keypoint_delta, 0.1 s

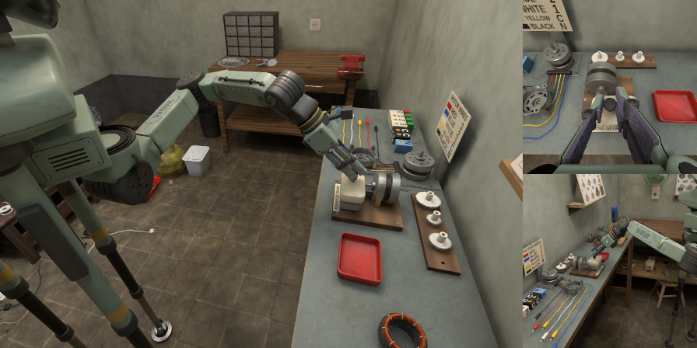R 209 401 529, 68 71 -18, -26 0 -96, 18. Base. Camera 524, -2 62 79, 100 4 0

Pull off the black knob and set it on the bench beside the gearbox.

R500489500495500482505500518 B500500500
